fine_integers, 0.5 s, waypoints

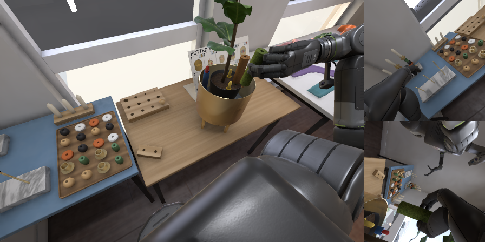R 254 -452 426, 89 27 -37, -27 96 6, 26, tips 15 26 124, 24 66 125, 6 66 124, -10 43 56, -22 42 51. L 371 402 339, 0 0 -100, -97 26 0, 96, tips 15 31 112, 21 -124 112, 4 -125 113, -13 -125 110, -29 -121 89. Base. Head -36 52. Camera 61 -45 679, 48 -36 -80, -59 -81 1
25418,-45203,42629,-2247,19405,2429,2560,1452,2557,12387,2410,6634,12534,642,6600,12436,-1030,4312,5560,-2165,4157,5091,37070,40210,33901,19131,-24860,1,9600,1450,3080,11241,2126,-12402,11196,436,-12463,11331,-1267,-12507,10992,-2935,-12064,8871,0,0,0,-6290,9035

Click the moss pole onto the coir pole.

32504,-52416,49086,-1124,20111,1082,1118,1689,4512,11866,2237,5452,12176,640,5898,12235,-1055,4348,5530,-2120,4152,5095,37089,40183,33944,19128,-24853,17,9600,1454,3088,11238,2120,-12430,11116,439,-12464,11326,-1264,-12509,10987,-2916,-12104,8836,-4,-9,2,-6274,9035
